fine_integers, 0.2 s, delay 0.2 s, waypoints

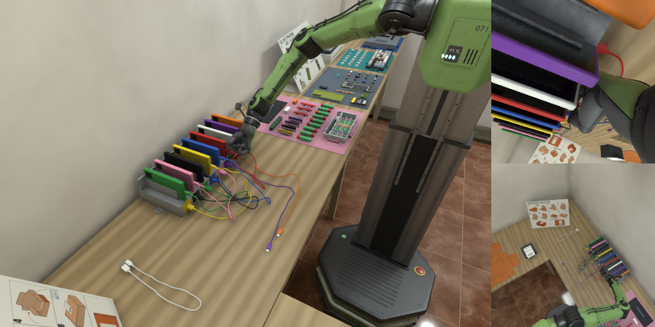R 333 -588 92, 99 -10 -4, -3 11 -99, 0, tips 16 38 105, 18 58 107, 7 45 62, -10 43 56. Base. Camera 1050 5 789, -63 -45 -63, -56 83 -2
33331,-58811,9249,-11016,13560,-11881,0,1612,3790,10514,1842,5763,10740,651,4538,6223,-1003,4320,5556,0,0,0

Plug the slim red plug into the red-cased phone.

33329,-58832,9230,-11124,13605,-11939,0,1512,3790,10514,1842,5663,10740,649,4540,6214,-1001,4324,5548,2,-1,-4
